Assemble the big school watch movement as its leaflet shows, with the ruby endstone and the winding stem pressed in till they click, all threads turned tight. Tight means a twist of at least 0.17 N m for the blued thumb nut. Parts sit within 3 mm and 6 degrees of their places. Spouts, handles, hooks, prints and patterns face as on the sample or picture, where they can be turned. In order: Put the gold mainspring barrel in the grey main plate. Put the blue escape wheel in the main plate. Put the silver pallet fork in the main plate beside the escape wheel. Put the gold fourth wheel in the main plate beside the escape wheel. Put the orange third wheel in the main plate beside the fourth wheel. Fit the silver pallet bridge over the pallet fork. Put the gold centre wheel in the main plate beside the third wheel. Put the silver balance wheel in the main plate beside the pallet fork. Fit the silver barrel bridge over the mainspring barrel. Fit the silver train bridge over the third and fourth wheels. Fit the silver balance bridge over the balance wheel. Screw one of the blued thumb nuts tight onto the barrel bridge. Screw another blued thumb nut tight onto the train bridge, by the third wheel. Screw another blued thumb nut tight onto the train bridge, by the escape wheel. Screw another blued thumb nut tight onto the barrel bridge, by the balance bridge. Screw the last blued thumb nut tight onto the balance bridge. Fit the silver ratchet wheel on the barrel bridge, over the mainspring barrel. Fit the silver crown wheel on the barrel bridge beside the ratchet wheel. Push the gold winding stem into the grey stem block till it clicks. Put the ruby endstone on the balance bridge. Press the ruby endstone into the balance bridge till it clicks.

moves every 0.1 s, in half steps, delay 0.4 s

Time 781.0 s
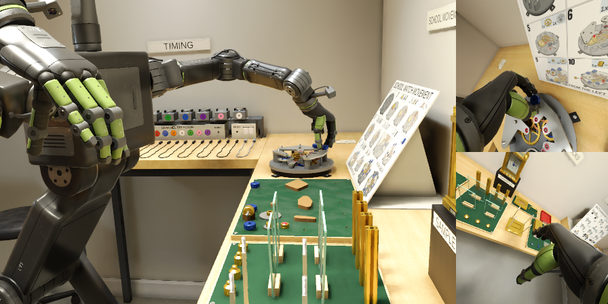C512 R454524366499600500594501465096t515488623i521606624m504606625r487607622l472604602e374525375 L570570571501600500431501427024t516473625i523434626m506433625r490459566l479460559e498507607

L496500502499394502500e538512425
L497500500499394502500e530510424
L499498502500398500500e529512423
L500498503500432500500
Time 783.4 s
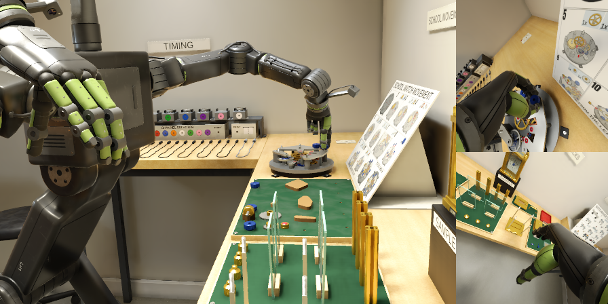C512 R454524366499600500594501465096t515488623i521606624m504606625r487607622l472604602e374525376 L570571571500600501462501408016t515470625i525439626m506438625r491460561l479461555e505502598

L499500502500594500500r500499499l500499499
L499500502500584500500m500505498
L499500502498578499500
L499500502500574500500r500499499l500499499
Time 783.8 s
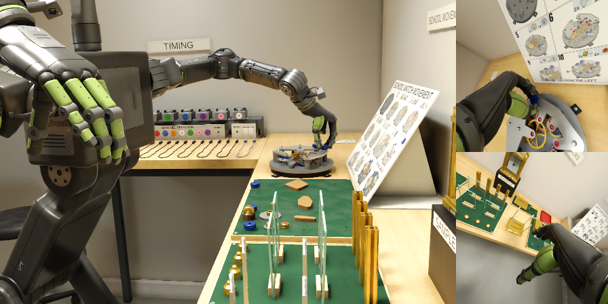C512 R454524366499600500594501465096t515488623i521606624m504606625r487607622l472604602e374525376 L570571571500600501404500472016t515469625i524439626m506438625r490459557l479460552e488509616

L499498502500570500500
L500498500500572500500
L500498500500572500500
L499500502500576500500
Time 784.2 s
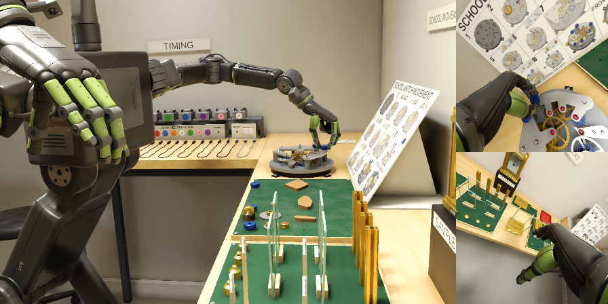C512 R454524366499600500594501465096t515488623i521606624m504606625r487607622l472604602e374525376 L570571571500600501406500533016t515469625i525439626m506438625r490458557l478459551e483511619

L499500502498582499500
L497498500498586499500
L497498500501590498500
L499500502501596498500e578504419
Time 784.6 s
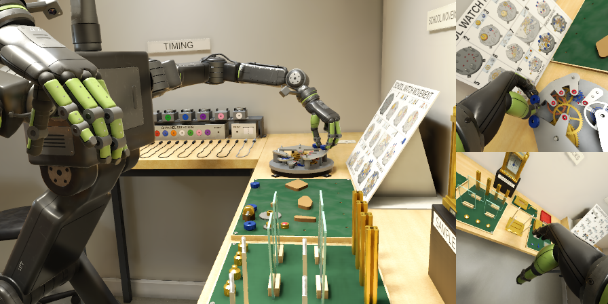C512 R454524366499600500594501465096t515488623i521606624m504606625r487607622l472604602e374525376 L570571571499600501436498577016t515469625i525439626m506438625r490457556l478458551e488511615

L499500502500598500500
L497498500500568500500
hold
L497498500501506498500
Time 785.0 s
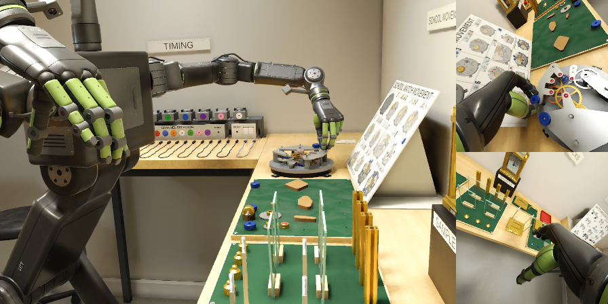C512 R454524366499600500594501465096t515488623i521606624m504606625r487607622l472604602e374525376 L569571571499600501496499600016t515469625i525439626m506438625r490457556l478458551e502511603

hold
Lt501489497i498507498m500503499
L499498502502492501500t500496499i499503499m500501500
L499498502502480501500t500501500i500499500m500499500
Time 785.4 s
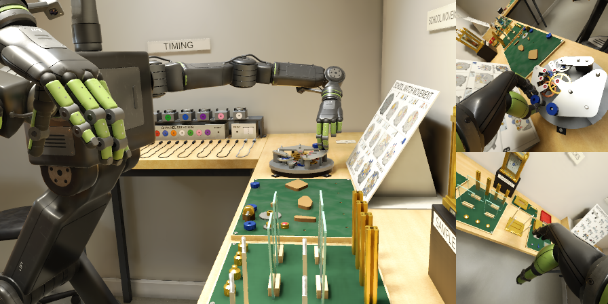C512 R454525366499600500594501465096t515488623i521606624m504606625r487607622l472604602e374525376 L569571571498600500535501594016t515470625i524439626m506439625r490457556l478458551e509513593

L499498502500452500500t500503500i500497500m500497500
Re501500498 L499500502500422500500t501505500i500495500m500496500e437486580
L497498503500408500500m500496500
L496498502498408499500t500501500i500497500m500499500
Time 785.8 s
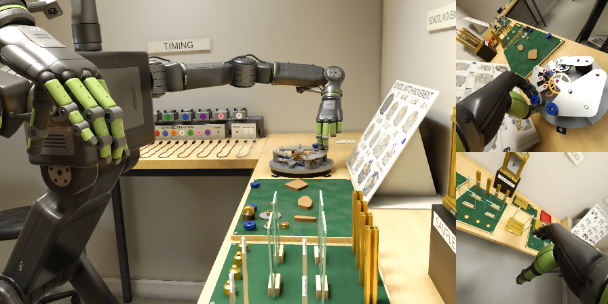C512 R454524366499600500594501465096t515488623i521606624m504606625r487607622l472604602e374525376 L569571571499600501533500594017t515470625i524439626m506438625r490457556l478458551e509513594

L497496500498414499500t500499500r500503503l500501501
L498498499498418499500t500498500i500499499r500502506l501502505
L498498499498424499500l500501504
L498498499500428500500i499500499m500499500l501501506
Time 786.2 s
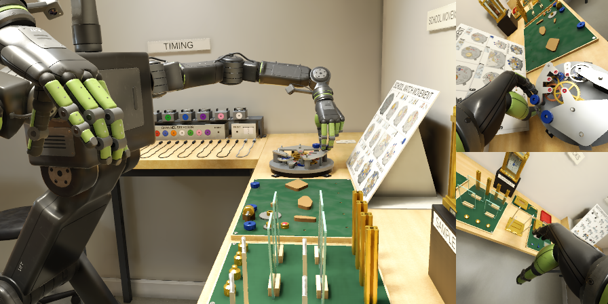C512 R454524366499600500594501465096t515488623i521606624m504606625r487607622l472604602e374525375 L569571571498600502475498597026t515475625i524434626m507434625r490457556l478458551e493511611

L500496500500430500500r500500502
L499498502500430500500i500501500r500500502l501501504e490494502
L499498502500428500500r500500502l500500502
L500496500500424500500r500500502
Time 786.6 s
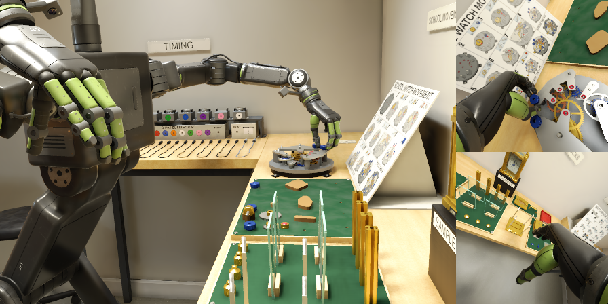C512 R454524366499600500594501465096t515488623i521606624m504606625r487607622l472604602e374525375 L569571571499600501425499566025t515474625i524433625m506434625r490460561l478460555e484512618

L500498500500420500500r500500502
L502498501500412500500r500500502
L502500501500402500500
L500498500500398500500
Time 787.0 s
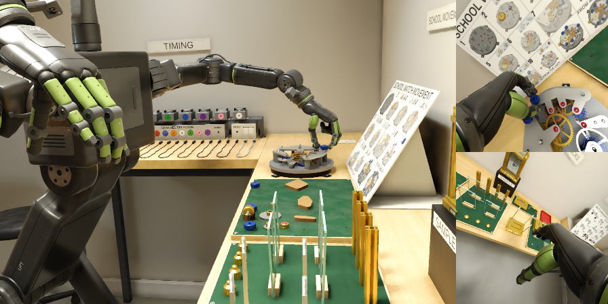C512 R454524366499600500594501465096t515488623i521606624m504606625r487607622l472604602e374525376 L569571571499600501402499519025t515473625i524434625m507433625r490460564l479461559e484510618

L500498500500394500500
L500500500500394500500
L497500500502394501500e567488420
L497500500500394503500
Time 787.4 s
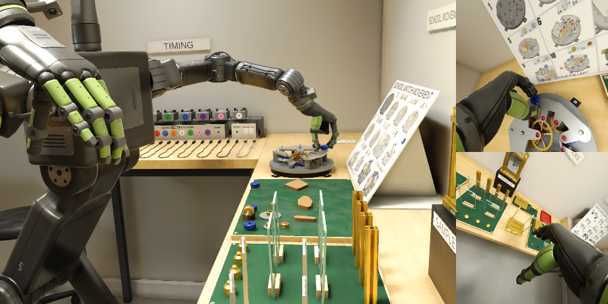C512 R454524366499600500594501465096t515488623i521606624m504606625r487607622l472604602e374525376 L570571571500600500407500462025t515473625i524434625m507433625r490460566l478461559e491509614

L499498502499394502500e550500422
L499500502499394502500
L499496502500394500500
L497498500500394500500e533512424
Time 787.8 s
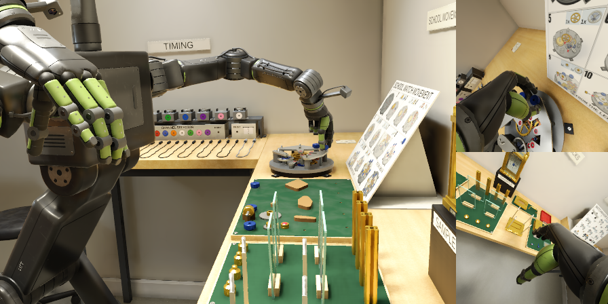C512 R454524366499600500594501465096t515488623i521606624m504606625r487607622l472604602e374524376 L570571571501600501471501404025t515473625i524434625m507433625r490460566l479461559e508506595

L496500502499396502500e530506421
L499498502500424500500
L500498503501464498500
hold
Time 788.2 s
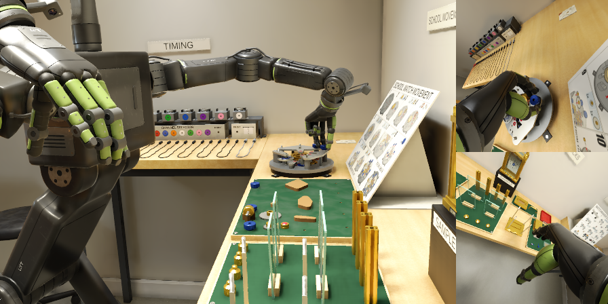C512 R454524366499600500594501465096t515488623i521606624m504606625r487607622l472604602e374525376 L570571571500600501539501408025t515473625i524434625m507433625r490460566l479461559e514509583

hold
L497498503
hold
Lt500493500i500505500m500505500
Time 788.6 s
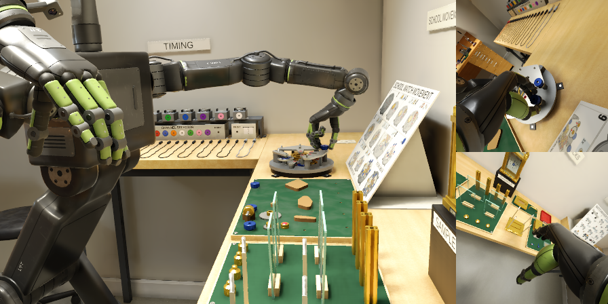C512 R454524366499600500594501465096t515488623i521606624m504606625r487607622l472604602e374525375 L570571571499600502582501442025t515473625i524434625m507433625r490460566l479461559e519510571

hold
L499498502500502500500t500496500i500505500m500505500
L499498502499510502500t500496499i499501500m500501500
L499498502500524500500t500491497i499503499m500503498r500500499
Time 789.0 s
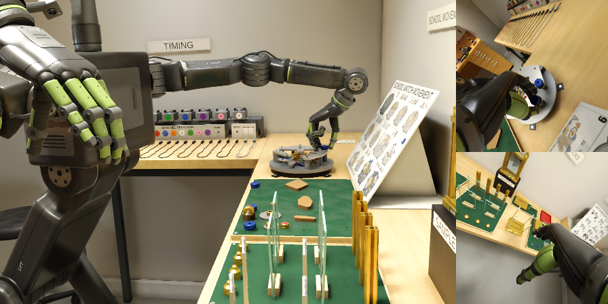C512 R454524366499600500594501465096t515488623i521606624m504606625r487607622l472604602e374525375 L570571571500600502582501442025t515473625i524434625m507433625r490460566l479461559e518510572

L499500502498558499500t501487496i499505498m499505497r500500497l501500497
L497498503498588499500i499506498e479466558
L497498503500602500500t500489497m500505498r500500497
L497498503500604500500r500500497l501500498
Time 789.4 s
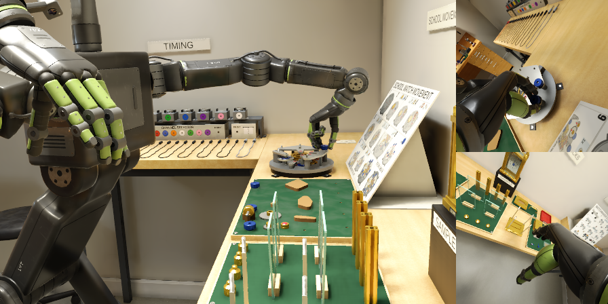C512 R454524366499600500594501465096t515488623i521606624m504606625r487607622l472604602e374525375 L570571571499600501578501438019t515471625i524437626m507437626r490460566l479461559e518509573

L497498503500604500500t499489497l500500498e460482571
L497498503501606498500r500500497l500500498
L497498503500606500500m500504499r500500497l500500498
L499498502500606500500
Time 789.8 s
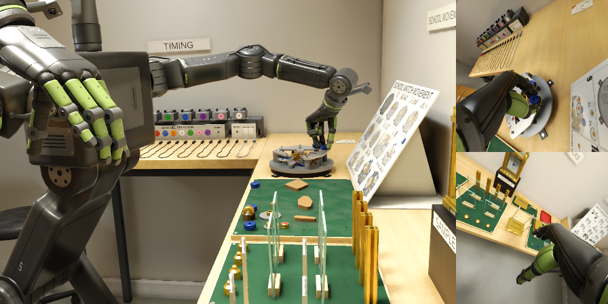C512 R454524366499600500594501465096t515488623i521606624m504606625r487607622l472604602e374525376 L570571570500600501524501403017t516469625i524438625m506437625r490460563l479461557e512504587

L499498502498604499500r500499497l500499498
L499498502498604499500
L499498502498604499500
L499498502498600499500r499499499l500499499
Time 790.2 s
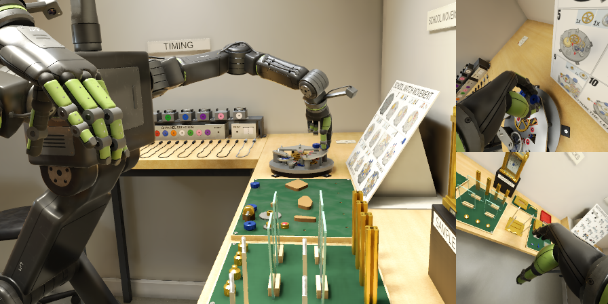C512 R454524366499600500594501465096t515488623i521606624m504606625r487607622l472604602e374525376 L570571570500600501447501415017t516469625i524438625m506437625r490460559l479461554e501503603

L500498503498590499500
L500498503498580499500
L499498502500574500500t498489497r500498499l500499499
L499498502500570500500
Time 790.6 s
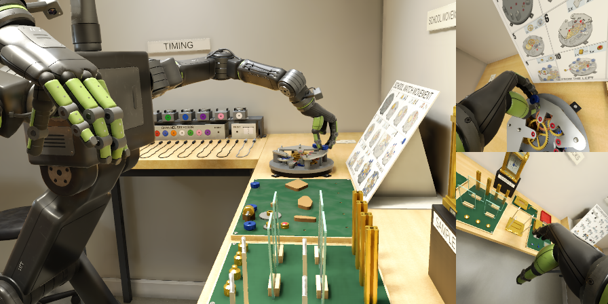C512 R454524366499600500594501465096t515488623i521606624m504606625r487607622l472604602e374525376 L570571571500600501405500468017t516469625i524438625m506437625r490459557l479460552e490508614

L502498501500570500500
L502498501498572499500
L502498501500574497500
L502498501501576498500
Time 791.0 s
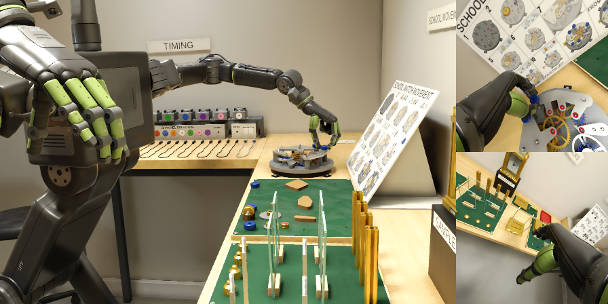C512 R454524366499600500594501465096t515488623i521606624m504606625r487607622l472604602e374525376 L569571571499600501405499530017t516469625i524437625m506437625r490458556l478458551e483511619

L500498500500582500500
L500498500500588500500
L500498500500592500500
L500498500500598500500e579504412
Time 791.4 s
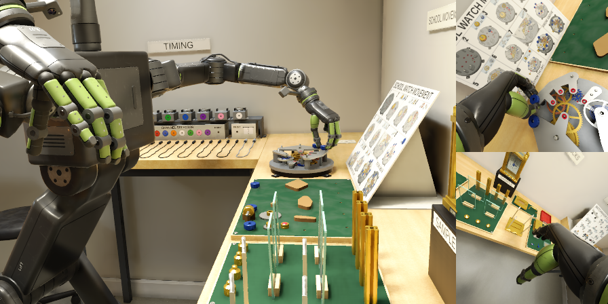C512 R453524366499600500594501465096t515488623i521606624m504606625r487607622l472604602e374525376 L569571571499600501438499579017t515469625i524437625m506437625r490457556l478458551e488511615

L498498499500594500500
L498498499502560501500
L498498499502522501500
L496498499502506501500
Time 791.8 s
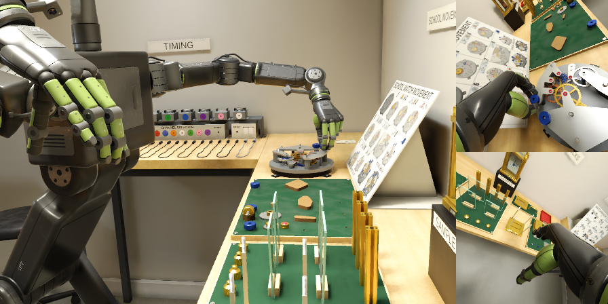C512 R454524366499600500594501465096t515488623i521606624m504606625r487607622l472604602e374525376 L569572571499600501491499600017t515469625i524437625m506437625r490457556l478458551e498512607

hold
hold
L498498499502490501500t499492498i500504499
L498498499500476500500t500497500i500501500m500501500
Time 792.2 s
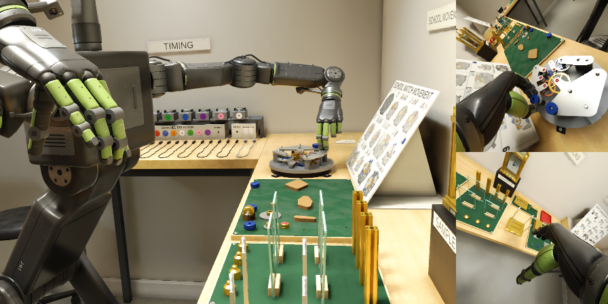C512 R454524366499600500594501465096t515488623i521606624m504606625r487607622l472604602e374525376 L570572571499600500534500594017t516469625i524437625m506437625r490457556l478458551e509513593

L499498502500446500500t500501500i500499500m500499500
L499498502500418500500t500503500i499496500m500496500e432486581
L499498502500408500500
L497498500500410500500
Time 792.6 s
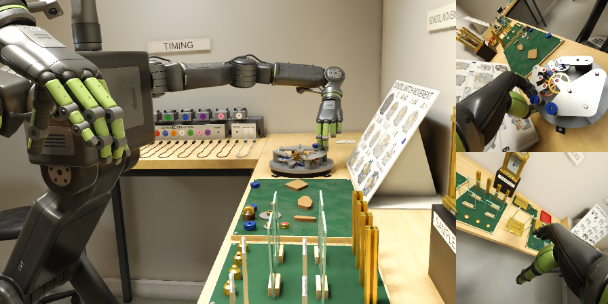C512 R454524366499600500594501465096t515488623i521606624m504606625r487607622l472604602e374525376 L569572571498600501530500595017t515470625i524438625m506437625r490457556l478458551e507513596

L497498500500414500500r500501502l500501501
L497498500498418499500r500502506l501502505
L498498499498424499500r500501504l500502504
L498498499498430499500r500503504l501502506
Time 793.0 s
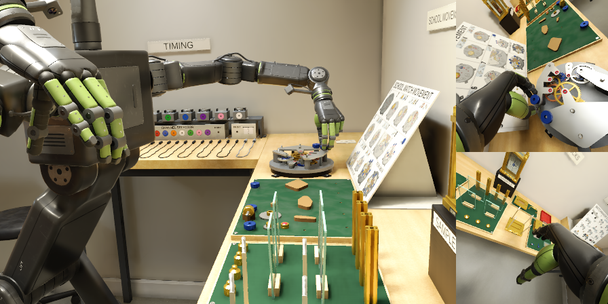C512 R454524366499600500594501465096t515488623i521606624m504606625r487607622l472604602e374524376 L570572571499600501481499598023t515472625i523434625m506434625r490457556l478458551e497511608

L497498500500430500500r500502504
L499498502500430500500t500500499l501501504
L500498500500428500500
L500498500500424500500r500500502l500500501
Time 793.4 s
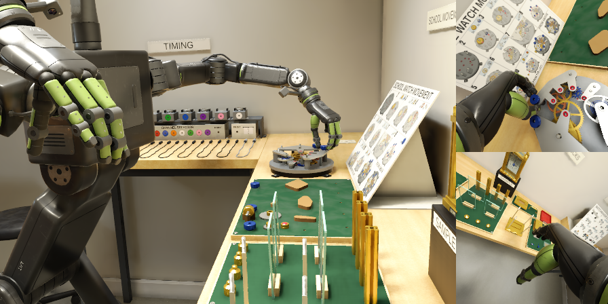C512 R454524366499600500594501465096t515488623i521606624m504606625r487607622l472604602e374524376 L570572571499600501423499564024t515473625i523434625m506433625r490458560l478460555e484511618

L502498501500420500500
L502498501500410500500
L500498500500402500500r500499501e557484456
L500498500500396500500
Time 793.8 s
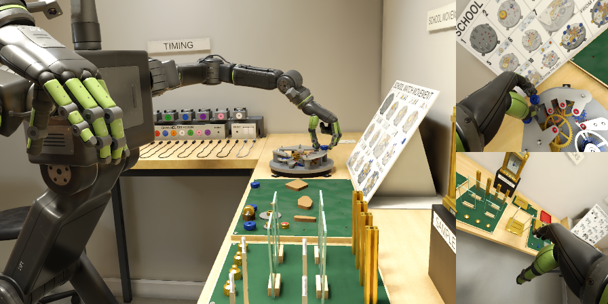C512 R454524366499600500594501465096t515488623i521606624m504606625r487607622l472604602e374524376 L569571571500600501401500516024t515473624i523434625m506433625r490460564l479461559e484511618

L502496501500394500500
L499498502499394502500e568482426
L499500502500392503500
L499496502502392501500e557494420
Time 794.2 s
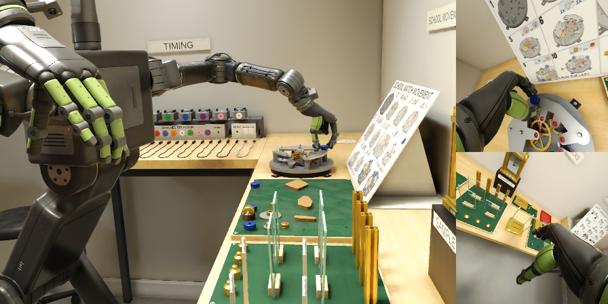C512 R454524366499600500594501465096t515488623i521606624m504606625r487607622l472604602e374525376 L570571571500600500409500459024t515473624i523434625m506433625r490460566l478461559e491509613

L497498500499394502500
L497500500499394502500
L497502500500394503500e536516424
L497500500500396503500e531504420
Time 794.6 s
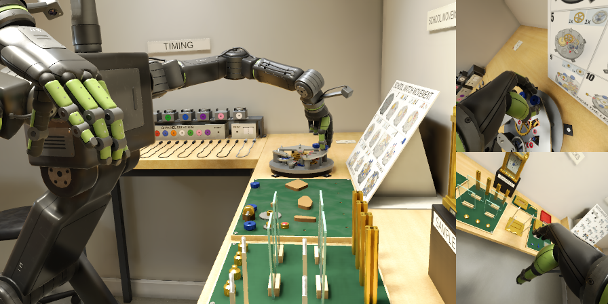C512 R454525366499600500594501465096t515488623i521606624m504606625r487607622l472604602e374525375 L570571571501600500465501406025t515473624i523434625m506433625r490460566l478461559e505507598

L499496502500398500500
L500494503500430497500
Le506502479
L499498504500496500500
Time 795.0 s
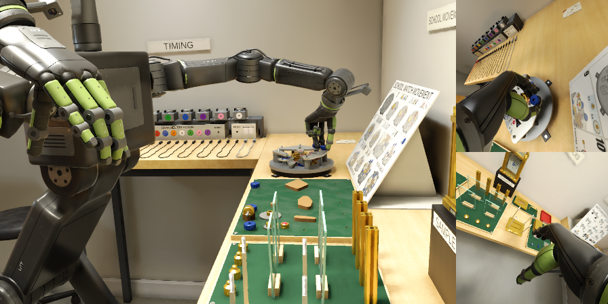C512 R454524366499600500594501465096t515488623i521606624m504606625r487607622l472604602e374525376 L570572571499600501552501414025t515473624i523434625m506433625r490460566l478461559e516509578

hold
hold
L499500502
hold
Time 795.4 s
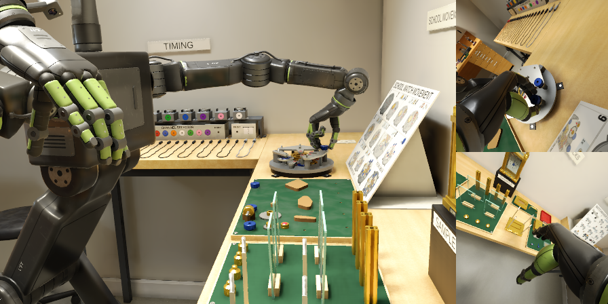C512 R454525366499600500594501465096t515488623i521606624m504606625r487607622l472604602e374525375 L570572571500600501581501442025t515473624i523434625m506433625r490460566l478461559e519510571

L497500503
hold
L497500503
hold
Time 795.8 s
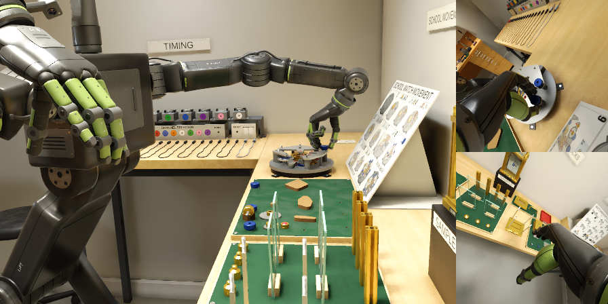C512 R454524366499600500594501465096t515488623i521606624m504606625r487607622l472604602e374525375 L570571571499600501581501442025t515473624i523434625m506433625r490460566l478461559e519510571

hold
hold
Lt500496500i500505500m500505500
L499498502500502500500
L499498502500508500500t500499500i500505500m500505500
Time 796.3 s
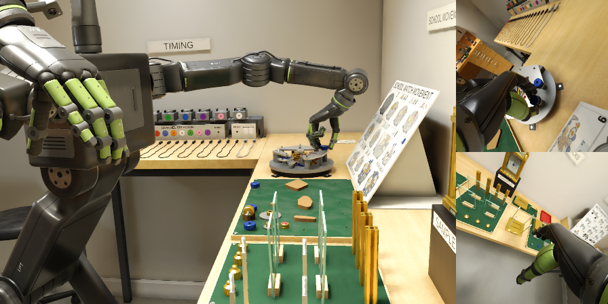C512 R454524366499600500594501465096t515488623i521606624m504606625r487607622l472604602e374525375 L570572571499600501581501442025t515473624i523434625m506433625r490460566l478461559e519510571

L497498500500520500500i500501500m500501500
L497498503500554500500t500496499i500503499m500503499r500500499
L499498502498588499500t501490498i500504499m500504498r500500497l501499498
L499498502498602499500t501489498e470464566
L497498503501604498500i499505499m500505498r500500497l501499497
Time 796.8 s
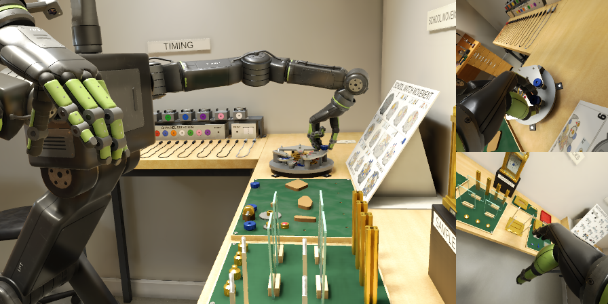C512 R454524366499600500594501465096t515488623i521606624m504606625r487607622l472604602e374525375 L570572571499600501579501438020t515472624i524437626m506437626r490460566l478461559e518510572

L497498503501604498500r500500497
L499498502500606500500t500490497r500500497l500500498
L497500500500606500500t499490497r500500497l500500498
L497500500500604500500
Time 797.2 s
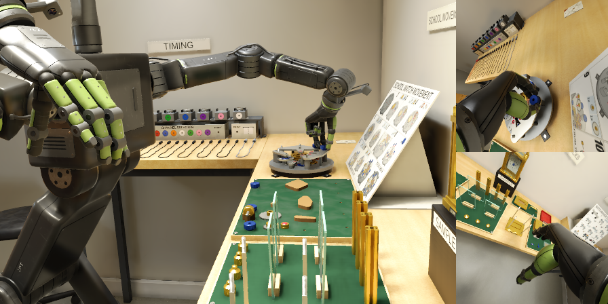C512 R454524366499600500594501465096t515488623i521606624m504606625r487607622l472604602e374525375 L570571571500600501526501403017t516470624i524439626m506438625r490460564l479460558e514504583

L499498502500606500500i499505498r500499497l500499498
L497498503500606500500
L497498503498604499500r500499498l500499498
L499498502498600499500
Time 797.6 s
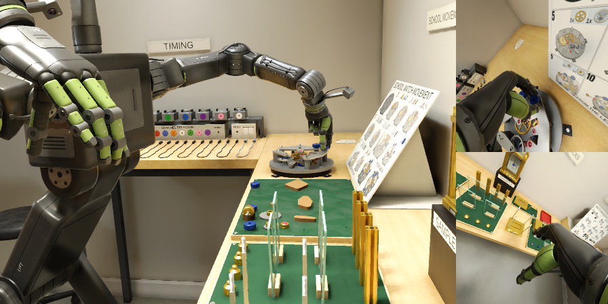C512 R454524366499600500594501465096t515488623i521606624m504606625r487607622l472604602e374525375 L570571571500600501441501419017t516470624i524439626m506438625r490460560l479460554e501504603

L497498503498590499500r499499498l500499498
L497498503500580500500
L499498502499576502500
L499500502499572502500
